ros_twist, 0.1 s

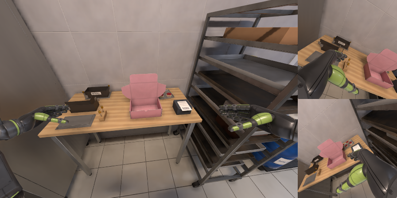R 399 -215 319, 12 91 -41, 98 -18 -11, 96, tips 15 -12 123, 21 106 124, 4 106 125, -13 107 122, -28 104 102. L 377 461 244, 61 -65 -46, -73 -69 1, 96, tips 15 12 123, 21 -106 124, 4 -106 125, -13 -107 122, -28 -104 102. Base. Head 10 35. Camera 107 15 574, 80 14 -58, 17 -99 0

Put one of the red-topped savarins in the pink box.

right_twist: {linear: {x: -0.024, y: 0.004, z: 0.009}, angular: {x: -0.01, y: -0.03, z: 0.00}}
right_gripper: {position: 0.096}
right_thumb: {thumb_x: 0.000, thumb_y: 0.000, thumb_z: 0.000}
right_index: {index_x: 0.000, index_y: 0.000, index_z: 0.000}
right_middle: {middle_x: 0.000, middle_y: 0.000, middle_z: 0.000}
right_ring: {ring_x: 0.000, ring_y: 0.000, ring_z: 0.000}
right_little: {little_x: 0.000, little_y: 0.000, little_z: 0.000}
left_twist: {linear: {x: -0.022, y: 0.003, z: 0.006}, angular: {x: -0.01, y: -0.03, z: 0.00}}
left_gripper: {position: 0.096}
left_thumb: {thumb_x: 0.000, thumb_y: 0.000, thumb_z: 0.000}
left_index: {index_x: 0.000, index_y: 0.000, index_z: 0.000}
left_middle: {middle_x: 0.000, middle_y: 0.000, middle_z: 0.000}
left_ring: {ring_x: 0.000, ring_y: 0.000, ring_z: 0.000}
left_little: {little_x: 0.000, little_y: 0.000, little_z: 0.000}
cmd_vel: {linear: {x: 0.084, y: -0.010}, angular: {z: 0.13}}
head: {pan: 0.00, tilt: 0.00}
